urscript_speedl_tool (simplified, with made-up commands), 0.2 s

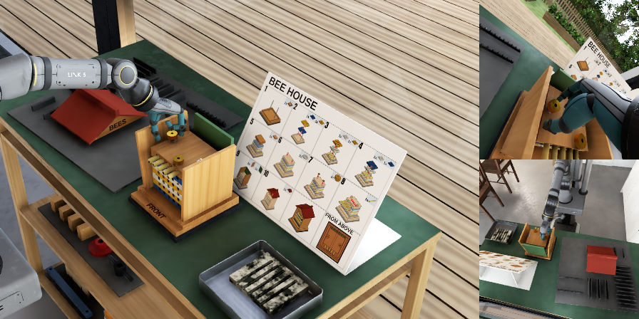R -155 954 1354, 0 100 0, 94 0 34, 28, tips 12 12 105, 13 68 105, 6 37 62. Base. Camera 1131, 0 60 80, 100 -1 0

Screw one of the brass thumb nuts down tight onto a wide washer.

speedl(in_tool([-0.009, -0.009, -0.010, -0.01, 0.02, -1.09]), a=5)
rq_move(167)
set_thumb([0.000, 0.000, 0.000])
set_index([0.000, 0.000, 0.000])
set_middle([0.000, 0.000, 0.000])
set_base([0.000, 0.000, 0.00])
